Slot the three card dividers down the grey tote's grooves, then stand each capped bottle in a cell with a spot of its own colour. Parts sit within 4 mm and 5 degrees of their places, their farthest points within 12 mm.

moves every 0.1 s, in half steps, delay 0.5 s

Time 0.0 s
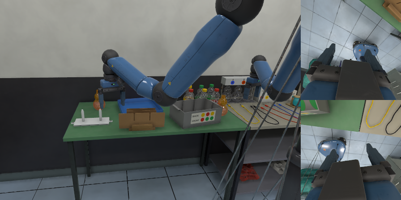C520 R664604548500600500589500546094e656569473 L456593471500600500589500546094e515559423

hold
B502503501
B507512504
B513524508
B518535512
B523544516
B527550518
B529553519
B528553519
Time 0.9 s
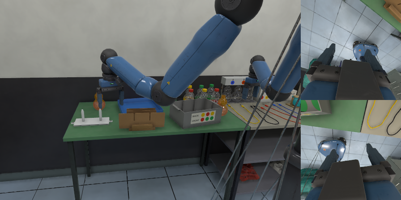C520 R661604549499600500588501547094e653569473 L453592469499600500588501547094e513559422

B527551518
B524546516
B521539514
B516530511
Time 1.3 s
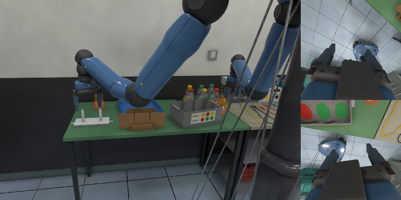C520 R629604551500600500586500551094e629569475 L425593461500600500586500551094e491559418

B510520507
B504508503
hold
hold
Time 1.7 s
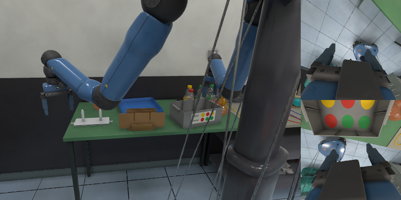C520 R595604552500600500583500556094e598569476 L397593451500600500583500556094e464559411

hold
hold
hold
hold
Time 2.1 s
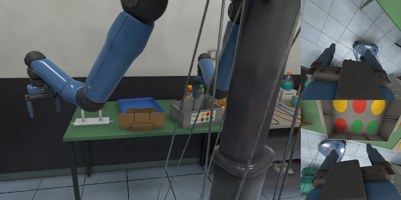C520 R583604551501600500582499557094e586569475 L387594447501600500582499557094e453559407

hold
hold
hold
R478506496499492502460
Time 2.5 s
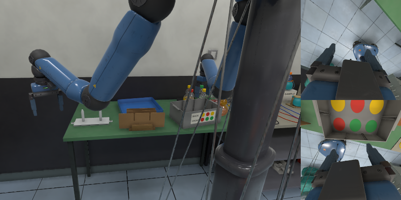C520 R586604551500600500582500557094e587569475 L389593447500600500582500557094e454559408

R444510490501482503460
R418514485502472501460
R404518484502466501460
R398520482501466503460
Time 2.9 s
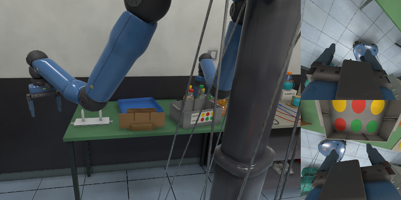C520 R584604551500600500582500557094e586569475 L388593447500600500582500557094e453559408

R400520483501466504470
R402520481501464504500
R400520483501464504500
R398520482501466504500
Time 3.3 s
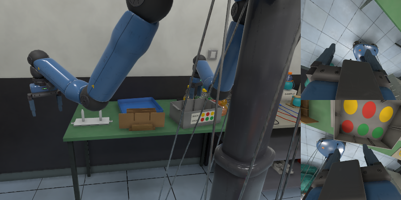C520 R569607549499600500569500572058e582570472 L388593447500600500582500557094e454559408

R398520482502466505500
R398520482503464503500
R398518482501464503500
R400518483501466504500
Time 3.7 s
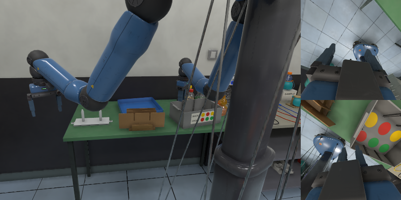C520 R549611545497600500550501587028e577570471 L388593447500600500582500557094e453559408

R402520483501466504500
R402520483501466504500
R404518484501468504500
R422514486501474503500
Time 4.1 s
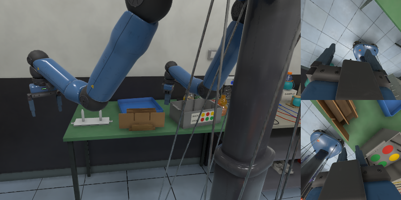C520 R523616541495600500522501598028e568568473 L388593447500600500582500557094e453559408

R447508489501480503500
R474502495501490503500
hold
hold
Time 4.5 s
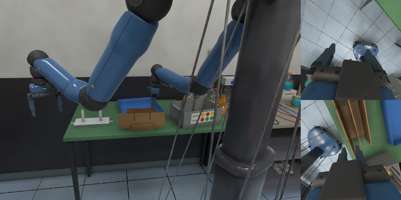C520 R504621537492600499499501600028e560565476 L388593447500600500582500557094e453559408

hold
R490514498
R478532496
R479546494
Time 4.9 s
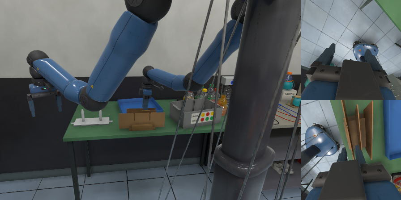C520 R494622535492600498487500599028e553561478 L388593447500600500582500557094e453559408

R486554497
R494548498
R501534498502500501472
R500520500
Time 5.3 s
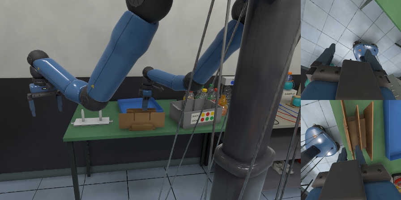C520 R493625535491600498487500599028e553561478 L389593447500600500582500557094e453559408

R500510500
hold
hold
hold
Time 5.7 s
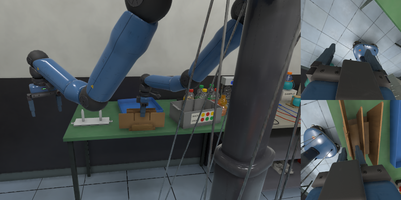C520 R490635535491600498487501599028e550558480 L388593447500600500582500557094e453559408

hold
R502472501
R502442501
R500416500
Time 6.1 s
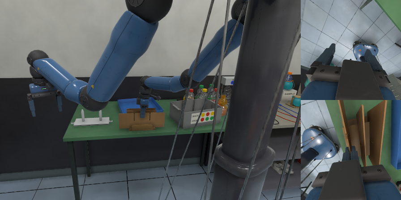C520 R490637535491600499487500599006e549558480 L388593447500600500582500557094e453559408

R501402498
R503394499498500499500
R508396503
R529410513498498499500
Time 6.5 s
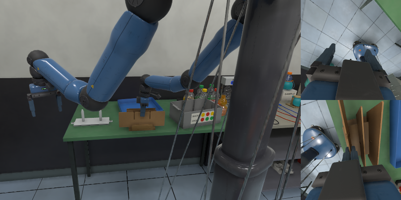C520 R490633535491600499487500599006e550558480 L388593447500600500582500557094e453559408

R555428524500496500500
R579456535500494500500
R594484541498494499500
R599498543498494499500
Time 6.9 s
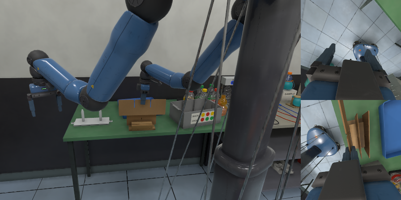C520 R490611535491600499487500599006e551560478 L388593447500600500582500557094e453559408

R597500544501492498500
R597500544501492498500
R598500542500494500500
R598500542500494500500
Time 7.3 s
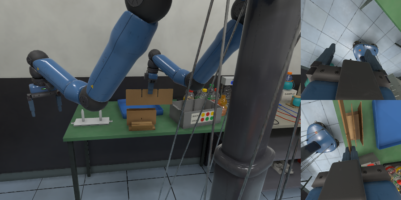C520 R504598541491600499484500599006e556561480 L388593447500600500582500557094e453559408

R598500542501494498500
R598498542501494498500
R598498542501492498500
R598500542500492500500
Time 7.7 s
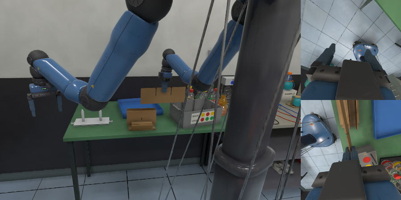C520 R526599550491600497478501598006e565562483 L388593447500600500582500557094e453559408

R596500541502494501500
R598500542503494499500
R598500542501494498500
R593506542499494502500
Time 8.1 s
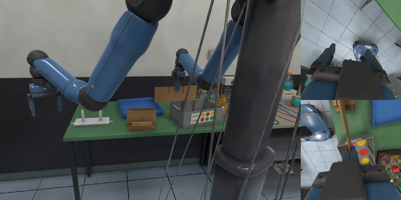C520 R547598560491600497473500596006e573562487 L388593447500600500582500557094e453559408

R584518537499494504500
R558532523498496506500
R528536510498498506500
R508524503
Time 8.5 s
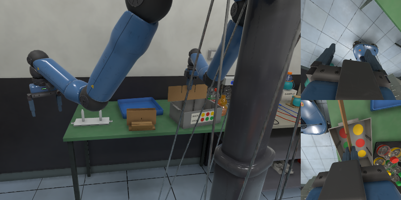C520 R572599570491600497468500595006e583558495 L388593447500600500582500557094e453559408

hold
hold
hold
hold
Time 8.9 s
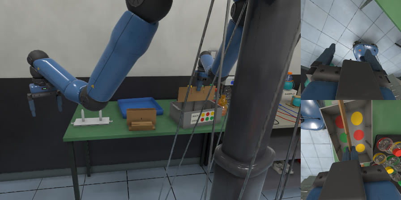C520 R585604576488599494465501594006e588555499 L389593447500600500582500557094e453559408

R500500500499500502500
R500504500
R501512503502500501500
R501518503
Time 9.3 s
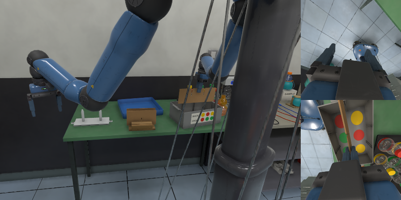C520 R585606576487599495464500593006e589555500 L388593447500600500582500557094e453559408

R502518501
R504518501
R502518501501500498500
R500518500501500496500
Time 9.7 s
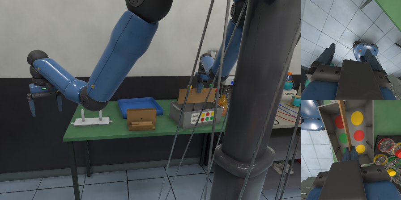C520 R585607576486599495464500593006e589554500 L388593447500600500582500557094e453559408

R498520499502500494500
R498518499502500494500
hold
hold
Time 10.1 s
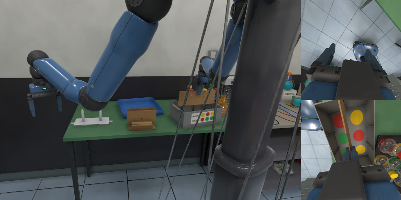C520 R585611577486599495464500593006e589555500 L388593447500600500582500557094e453559408

hold
R501518498503500499500
R501538498501500496500
R500558500
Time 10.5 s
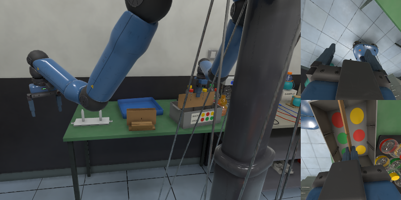C520 R584615577490599496464500593006e588555499 L388593447500600500582500557094e453559408

R499568502
R500570500
R500564500
R500550500
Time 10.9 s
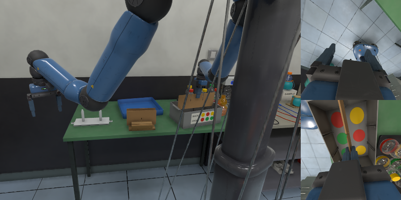C520 R584618576490599497464499593006e588556498 L388593447500600500582500557094e453559408

R500534500
R500518500
R500510500502500501522
hold
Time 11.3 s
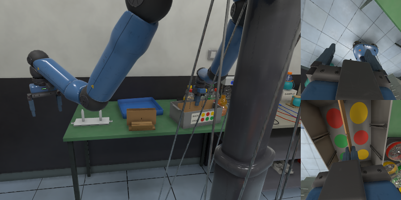C520 R584634576491600496464500593006e588553502 L388593447500600500582500557094e453559408

hold
hold
hold
R500500500
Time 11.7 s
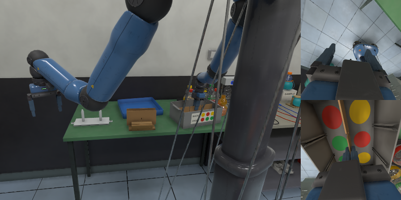C520 R584639576491600497464499593006e588551504 L388593447500600500582500557094e454559408

hold
hold
hold
hold
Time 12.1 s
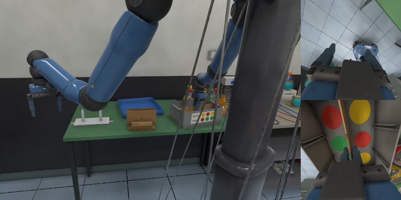C520 R584640576491600497464499593025e588551504 L388593447500600500582500557094e454559408

hold
hold
R498498499
hold
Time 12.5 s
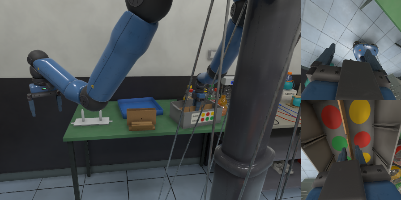C520 R584640576491600498464499593028e588551504 L388593447500600500582500557094e453559408

hold
hold
R500474500
R500446500
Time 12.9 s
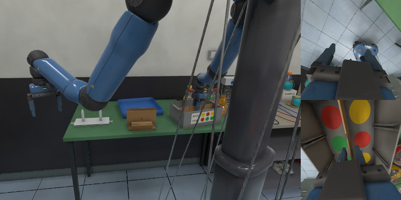C520 R584639576491600498464499593028e588551503 L388593447500600500582500557094e453559408

R491424497
R476418491499502502500
R443444486498506506500
R412478479495508507500
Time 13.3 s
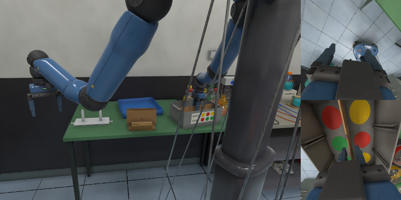C520 R584639576491600497464499593028e588552503 L388593447500600500582500557094e453559408

R398496476495508507500
R396500475497506508500
R397500473498506510500
R399500474498508510500
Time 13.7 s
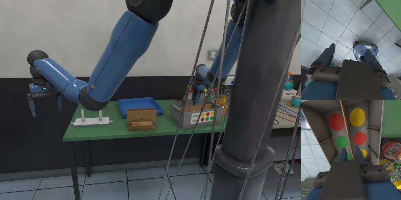C520 R580623575490599498466498594028e587556498 L388593447500600500582500557094e453559408

R401500474497508508500
R398498476497508508500
R398498476498508510500
R398500476498508510500
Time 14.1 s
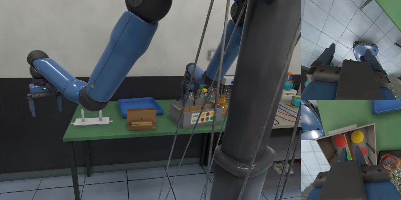C520 R558622570485599496471499596028e580559494 L388593447500600500582500557094e453559408

R399500474497508509500
R398498476497508509500
R401500474499508508500
R406500477499506508500
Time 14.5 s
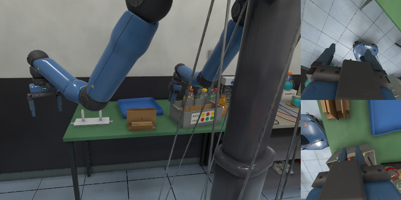C520 R532622564477597496478499597028e571560490 L388593447500600500582500557094e453559408

R424498481497504508500
R447498487498504506500
R473500492
hold
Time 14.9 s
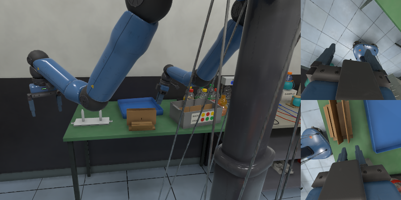C520 R512622559472596495483500599028e565558490 L388593447500600500582500557094e453559408

hold
R502498501
hold
hold
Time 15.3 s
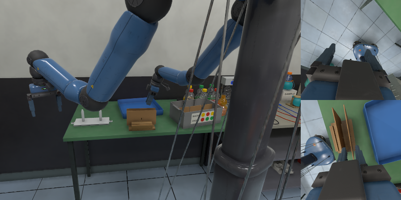C520 R497622555467594495487500599028e558556490 L388593447500600500582500557094e453559408

R490514498
R480530497
R482546498
R489554500
R496548501
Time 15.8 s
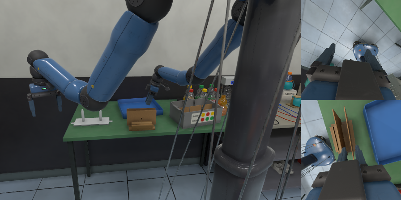C520 R497622555467594495487500599028e558556490 L388593447500600500582500557094e453559408

R498534499502500501472
R501520498
R501508498
R500502500
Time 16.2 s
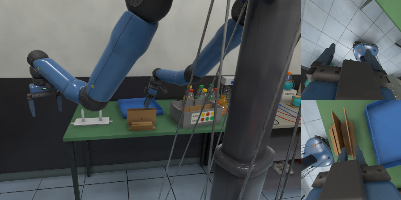C520 R494628555467594495487500599028e555553492 L388593447500600500582500557094e453559408

hold
hold
hold
R502474501
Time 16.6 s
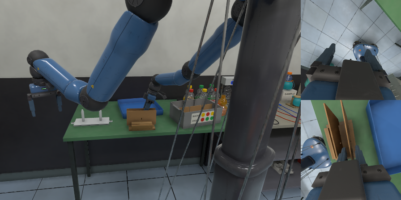C520 R493636555467594496487500599028e553550495 L388593447500600500582500557094e453559408

R503442499
R501416498
R501402498
R501394498498502499500
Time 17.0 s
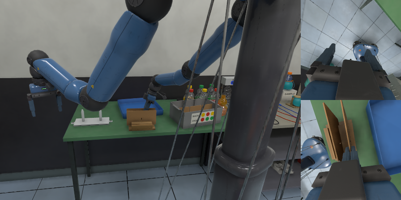C520 R493637555467594496487500599006e553550495 L388593447500600500582500557094e453559408

R506396502498504499500
R530408507498510499500
R557426512498520499500
R579456516500528500500
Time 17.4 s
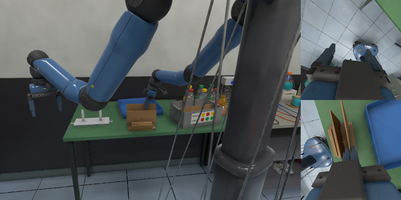C520 R494626555467594496487499599006e555554491 L388593447500600500582500557094e453559408

R593482519500534500500
R598496519500536500500
R597500520500536500500
R597502520500536500500
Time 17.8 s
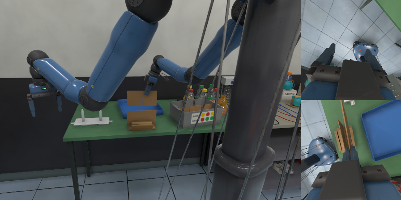C520 R496604555467594497491500600006e558556489 L388593447500600500582500557094e453559408

R595502520498536499500
R595500520498536499500
R597498520501536498500
R598500519501536498500
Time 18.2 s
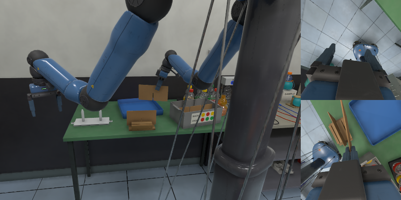C520 R518598560467594506519500598006e569563484 L388593447500600500582500557094e453559408

R598500519500536500500
R598500519500534500500
R598500519500534500500
R598500519501536498500
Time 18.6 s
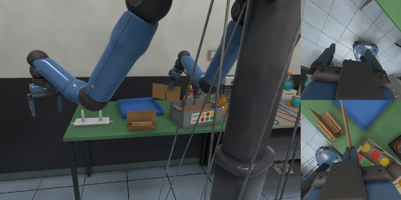C520 R537598564470594513542501591006e575565482 L388593447500600500582500557094e453559408

R598500519501536498500
R596498518500536500500
R596500518500536500500
R594510515504534501500
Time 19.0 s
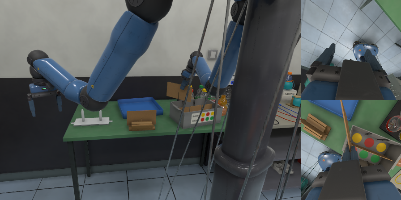C520 R561598568475594522567500574006e584567480 L388593447500600500582500557094e453559408

R587522513508530503500
R556534505509520503500
R524536498512510502500
R508524496
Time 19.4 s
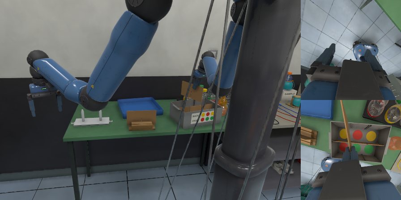C520 R580598572481594527583500556006e588567480 L388593447500600500582500557094e453559408

R501508498504500501500
R498500499
hold
hold
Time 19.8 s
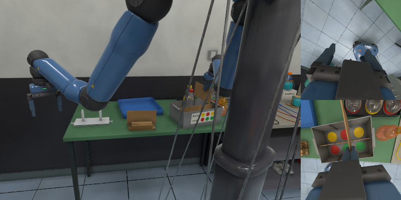C520 R598604575486592536593501536006e593568476 L389593447500600500582500557094e453559408

hold
R500510500
R501520498
R501522496501500498500
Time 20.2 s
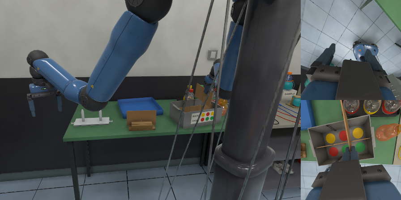C520 R599606574486591539594500535006e593569475 L388593447500600500582500557094e453559408

R502518494
R501518498498500499500
R499518502494500498500
R499516504492500497500
